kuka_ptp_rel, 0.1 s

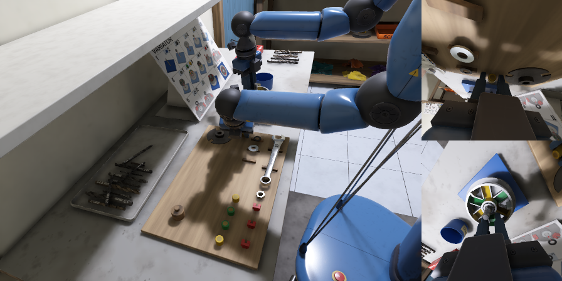R joints -19 24 69 -6 -97 -145, 544 -77 93, -3 -12 -99, 28 95 -12, 16. L joints 1 4 78 35 -74 98, 486 98 28, 17 -55 -82, 96 28 0, 27. Torso joints 710. Base. Camera 164 693 544, 47 -62 -62, -84 -54 -9

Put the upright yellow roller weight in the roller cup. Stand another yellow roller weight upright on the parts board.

R: PTP_REL {A1 -0.01, A2 -0.03, A3 0.06, A4 -0.01, A5 -0.03, A6 0.01}
L: PTP_REL {A1 0.70, A2 -0.53, A3 2.08, A4 -0.16, A5 -1.67, A6 0.31}
